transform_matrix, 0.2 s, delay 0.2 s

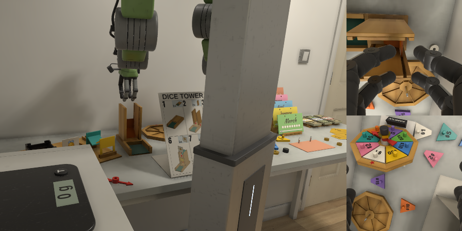R 175 -531 313, 9 -32 -94, -97 18 -15, 126, tips 18 -74 147, 18 74 147, -18 74 147, -18 -74 147. L 485 -155 199, 8 -5 -100, 90 -42 10, 20, tips 19 18 147, 18 -18 147, -18 -18 147, -18 18 146. Base. Camera -418 687 460, 59 -77 -26, -78 -62 6
right matrix: -0.220 -0.971 0.090 0.175 -0.929 0.181 -0.324 -0.531 0.298 -0.155 -0.942 0.313; gripper: 0.126; thumb: 0.018 -0.074 0.147; index: 0.018 0.074 0.147; middle: -0.018 0.074 0.147; ring: -0.018 -0.074 0.147
left matrix: 0.422 0.903 0.085 0.485 0.907 -0.419 -0.048 -0.155 -0.008 0.097 -0.995 0.199; gripper: 0.020; thumb: 0.019 0.018 0.147; index: 0.018 -0.018 0.147; middle: -0.018 -0.018 0.147; ring: -0.018 0.018 0.146
base: 0.000 0.000 0.000

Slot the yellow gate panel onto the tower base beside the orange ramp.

right matrix: -0.221 -0.971 0.091 0.174 -0.928 0.180 -0.326 -0.530 0.300 -0.157 -0.941 0.314
left matrix: 0.329 0.897 0.295 0.449 0.937 -0.271 -0.219 -0.087 -0.117 0.349 -0.930 0.211
